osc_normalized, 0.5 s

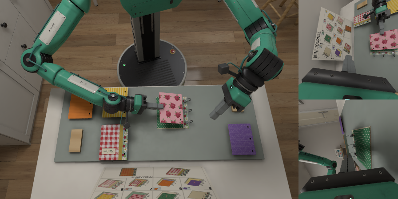R 576 -120 82, 28 92 -26, -8 -25 -96, 1. L 727 12 287, 28 -64 -71, -73 34 -59, 0. Base. Camera 883 -230 953, -38 8 -92, 29 96 -4

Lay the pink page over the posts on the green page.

[0.019, 0.021, -0.069, 0.007, -0.002, 0.000, 1.00, 0.000, 0.000, 0.000, 0.000, 0.000, 0.000, 1.00, 0.000, 0.000, 0.000]
